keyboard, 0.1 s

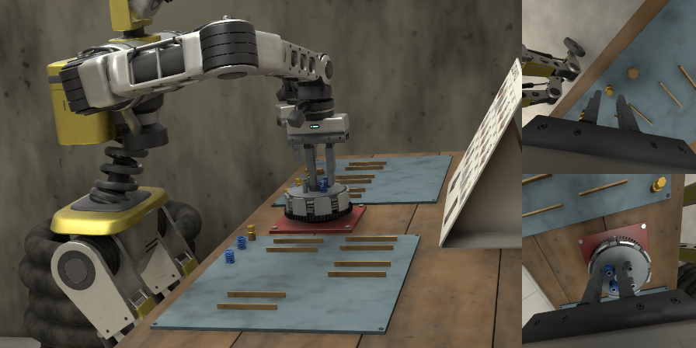R 79 386 1622, 0 100 0, -96 0 29, 24. L 62 409 1976, 0 100 0, 97 0 23, 28. Base. Camera 471, -2 22 98, 99 10 0

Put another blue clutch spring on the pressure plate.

R> r7
